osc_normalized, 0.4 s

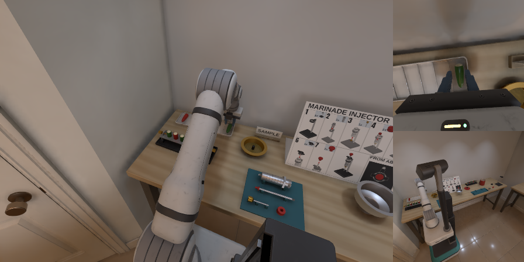R 76 -697 49, 0 -20 -98, -100 1 0, 31. Base. Head -67 43. Camera -45 74 693, 28 -67 -68, -92 -39 0

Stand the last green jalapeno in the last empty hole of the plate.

[0.008, 0.002, -0.140, 0.000, 0.000, 0.000, 0.43, 0.000, 0.000, 0.000, 0.000, 0.000]
